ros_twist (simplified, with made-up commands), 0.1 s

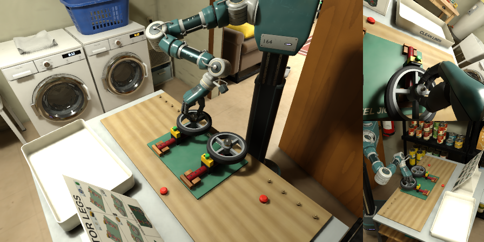R 384 -216 104, 0 0 -100, 63 -77 0, 17, tips 11 31 124, 23 63 125, 6 62 125, -10 43 56, -22 42 51. Base. Camera 1060 118 703, -67 -39 -64, -47 88 -5

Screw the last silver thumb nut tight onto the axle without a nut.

twist: {linear: {x: -0.009, y: 0.000, z: -0.001}, angular: {x: 0.00, y: 0.00, z: -0.06}}
gripper: {position: 0.002}
thumb: {thumb_x: 0.000, thumb_y: 0.000, thumb_z: 0.000}
index: {index_x: 0.000, index_y: 0.000, index_z: 0.000}
middle: {middle_x: 0.000, middle_y: 0.000, middle_z: 0.000}
ring: {ring_x: 0.000, ring_y: 0.000, ring_z: 0.000}
little: {little_x: 0.000, little_y: 0.000, little_z: 0.000}
cmd_vel: {linear: {x: 0.000, y: 0.000}, angular: {z: 0.00}}
